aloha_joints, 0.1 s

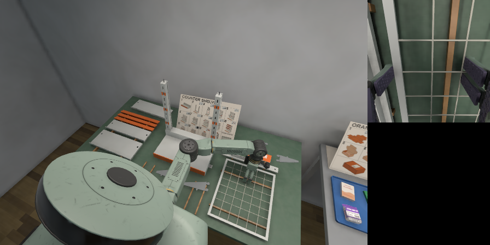R joints -12 88 91 81 93 89 21, 749 -286 770, 1 0 -100, -100 -1 -1, 101. Torso joints 618. Base. Camera 58 -198 1796, 64 31 -70, 41 -91 -2
[-0.202, 1.534, 1.581, 1.408, 1.615, 1.553, 0.359, 0.84, 0.618, 0.000, 0.000, 0.000]

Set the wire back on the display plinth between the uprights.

[-0.198, 1.567, 1.552, 1.395, 1.574, 1.592, 0.367, 0.73, 0.618, 0.000, 0.000, 0.000]
